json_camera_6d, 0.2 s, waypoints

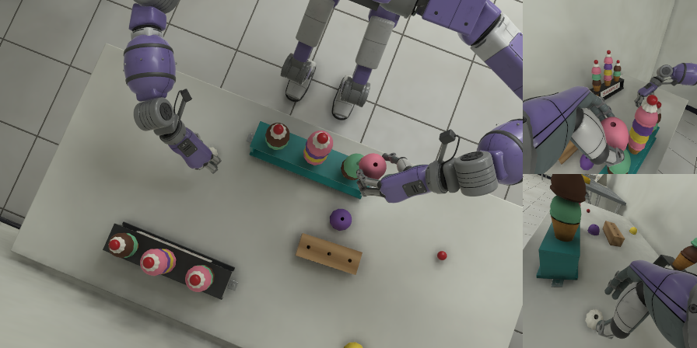R -141 -57 1469, 14 3 99, 61 78 -11, 46, tips 15 16 124, 24 77 125, 6 77 125, -10 40 66. L 242 -14 1216, -35 -34 87, 79 -61 8, 51, tips 14 -13 124, 24 -78 125, 6 -80 125, -10 -43 56. Base. Camera 2256, 0 -13 -99
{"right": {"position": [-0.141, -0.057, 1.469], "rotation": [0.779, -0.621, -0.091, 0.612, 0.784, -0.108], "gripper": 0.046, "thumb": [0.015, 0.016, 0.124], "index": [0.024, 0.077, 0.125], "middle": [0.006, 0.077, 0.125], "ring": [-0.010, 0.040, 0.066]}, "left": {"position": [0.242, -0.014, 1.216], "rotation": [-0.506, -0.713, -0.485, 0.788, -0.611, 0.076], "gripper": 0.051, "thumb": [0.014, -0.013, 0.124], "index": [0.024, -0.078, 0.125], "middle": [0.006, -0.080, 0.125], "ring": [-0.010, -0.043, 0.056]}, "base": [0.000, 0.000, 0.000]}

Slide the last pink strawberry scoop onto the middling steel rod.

{"right": {"position": [-0.141, -0.058, 1.470], "rotation": [0.772, -0.629, -0.094, 0.619, 0.777, -0.114], "gripper": 0.046, "thumb": [0.015, 0.016, 0.124], "index": [0.024, 0.078, 0.126], "middle": [0.006, 0.077, 0.126], "ring": [-0.009, 0.040, 0.066]}, "left": {"position": [0.228, -0.032, 1.223], "rotation": [-0.518, -0.707, -0.482, 0.779, -0.622, 0.076], "gripper": 0.036, "thumb": [0.014, -0.025, 0.123], "index": [0.024, -0.072, 0.125], "middle": [0.006, -0.073, 0.124], "ring": [-0.010, -0.043, 0.055]}, "base": [0.000, 0.000, 0.000]}
